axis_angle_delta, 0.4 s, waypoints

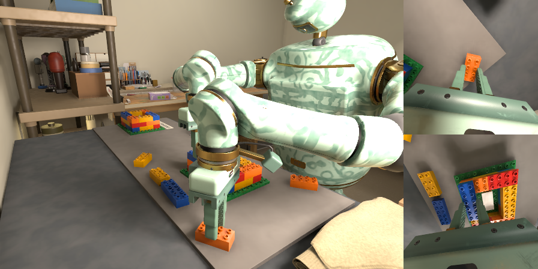R 537 -36 85, 0 1 -100, -100 -4 0, 25. L 648 174 40, 1 0 -100, 86 52 0, 24. Base. Camera 867 461 323, -53 -79 -30, -83 55 0

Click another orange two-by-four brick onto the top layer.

right position: 0.1 0.0 -0.9; gripper: 0.0
left position: 0.2 0.0 -0.2; rotation: -0.08 0.99 -0.08 0.1; gripper: 0.0
base: 0.0 0.0 0.0
